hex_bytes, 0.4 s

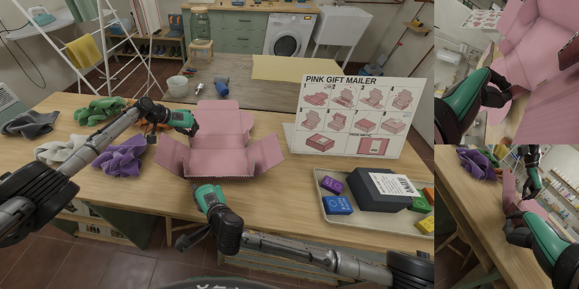R -47 566 263, -12 95 28, -36 -30 88, 0, tips 32 78 95, 29 110 122, 5 40 64, -10 38 59, -22 37 54. L -110 509 533, 10 93 36, -98 14 -10, 0, tips 15 -41 124, 25 -52 125, 7 -54 125, -10 -43 56, -22 -42 51. Base. Head 0 46. Camera 571, 0 73 68, 100 0 0

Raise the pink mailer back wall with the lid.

7A88C188D800800800FFF800800800800800800800800800800800800800800800800800800800800800FFF800800800800800800800800800800800800800800800800800800800800
